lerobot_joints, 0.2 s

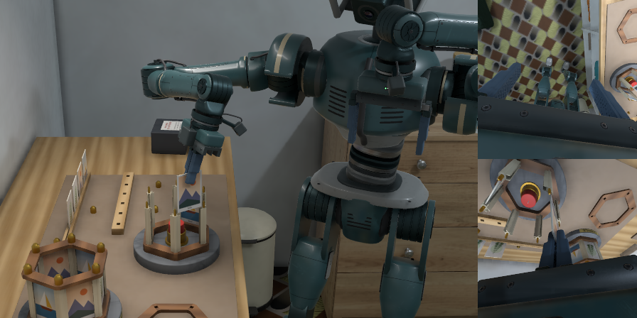R joints 65 71 -55 130 -108 103 87, 390 -323 234, 25 -18 -95, 57 82 0, 1. L joints 132 21 -112 73 -51 97 -133, 486 113 439, 0 0 -100, 0 -100 0, 110. Torso joints 476. Base. Camera 1663 298 934, -84 -33 -42, -38 93 2
{"right_j1.pos": 64.9, "right_j2.pos": 71.2, "right_j3.pos": -55.4, "right_j4.pos": 129.9, "right_j5.pos": -107.7, "right_j6.pos": 103.1, "right_j7.pos": 87.0, "right_grip.pos": 1, "left_j1.pos": 132.4, "left_j2.pos": 20.5, "left_j3.pos": -111.9, "left_j4.pos": 73.1, "left_j5.pos": -51.3, "left_j6.pos": 97.4, "left_j7.pos": -132.6, "left_grip.pos": 100, "t1.pos": 476.3, "forward.pos": 0.0, "left.pos": 0.0, "turn_left.pos": 0.0}

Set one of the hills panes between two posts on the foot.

{"right_j1.pos": 64.5, "right_j2.pos": 71.3, "right_j3.pos": -55.6, "right_j4.pos": 129.9, "right_j5.pos": -108.1, "right_j6.pos": 102.7, "right_j7.pos": 87.0, "right_grip.pos": 0, "left_j1.pos": 132.4, "left_j2.pos": 20.5, "left_j3.pos": -111.9, "left_j4.pos": 73.1, "left_j5.pos": -51.3, "left_j6.pos": 97.4, "left_j7.pos": -132.6, "left_grip.pos": 100, "t1.pos": 476.3, "forward.pos": 0.1, "left.pos": 0.1, "turn_left.pos": 0.0}
